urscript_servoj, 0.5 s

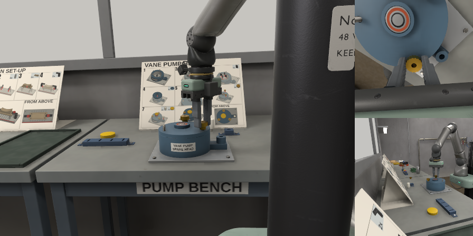R joints -7 22 24 108 -11 53 -8, 464 217 97, 0 1 -100, 70 -72 0, 26. Torso joints 477. Camera -237 225 272, 97 9 -22, 8 -100 -4
servoj([-0.1207, 0.3804, 0.4267, 1.8771, -0.1902, 0.9171, -0.1353])
rq_move(194)
set_torso([0.477])

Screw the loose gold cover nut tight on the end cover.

servoj([-0.2842, 0.3600, 0.2271, 1.8761, -0.1017, 0.9186, 0.9028])
rq_move(254)
